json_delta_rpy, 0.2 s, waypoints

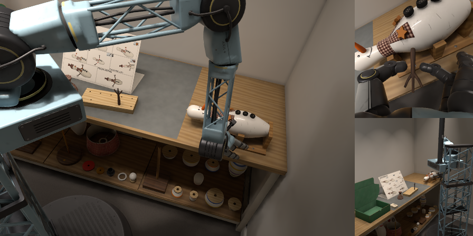R 725 -176 81, 72 37 -58, 23 -92 -30, 28, tips 0 -28 158, 30 109 168, 0 24 160, -30 112 168. Base. Camera 23 -619 961, 48 51 -71, 79 -61 10

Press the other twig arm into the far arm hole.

{"arm": {"position": {"x": 0.0, "y": 0.1, "z": -0.1}, "grip": 0.21, "thumb": {"thumb_x": 0.0, "thumb_y": -1.3, "thumb_z": -0.7}, "index": {"index_x": 0.0, "index_y": 12.9, "index_z": -9.2}, "middle": {"middle_x": 0.0, "middle_y": 3.5, "middle_z": -0.1}, "ring": {"ring_x": 0.0, "ring_y": 10.7, "ring_z": -8.4}}, "base": {"forward": -0.1, "left": 0.0, "turn_left": 0.0}}
